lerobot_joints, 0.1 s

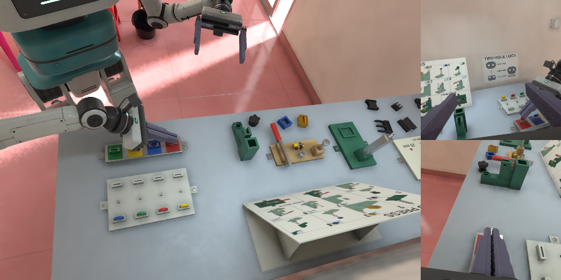R joints 66 27 -89 105 -130 38 22, 476 100 840, 33 69 -65, 90 -43 0, 2. L joints -16 21 49 128 -75 74 -45, 398 318 1025, 76 -64 -7, -64 -76 7, 128. Torso joints 326. Base. Camera 799 -139 1538, -31 41 -86, 61 77 15
{"right_j1.pos": 66.0, "right_j2.pos": 27.3, "right_j3.pos": -88.5, "right_j4.pos": 104.7, "right_j5.pos": -129.6, "right_j6.pos": 38.5, "right_j7.pos": 21.6, "right_grip.pos": 2, "left_j1.pos": -16.3, "left_j2.pos": 21.0, "left_j3.pos": 49.4, "left_j4.pos": 127.6, "left_j5.pos": -75.1, "left_j6.pos": 73.8, "left_j7.pos": -44.7, "left_grip.pos": 100, "t1.pos": 326.3, "forward.pos": 0.0, "left.pos": 0.0, "turn_left.pos": 0.0}

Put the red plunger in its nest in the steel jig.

{"right_j1.pos": 65.7, "right_j2.pos": 27.3, "right_j3.pos": -88.6, "right_j4.pos": 104.4, "right_j5.pos": -129.9, "right_j6.pos": 38.2, "right_j7.pos": 21.5, "right_grip.pos": 0, "left_j1.pos": -16.3, "left_j2.pos": 20.9, "left_j3.pos": 49.4, "left_j4.pos": 127.6, "left_j5.pos": -75.1, "left_j6.pos": 73.8, "left_j7.pos": -44.8, "left_grip.pos": 100, "t1.pos": 326.3, "forward.pos": -0.1, "left.pos": 0.0, "turn_left.pos": 0.0}
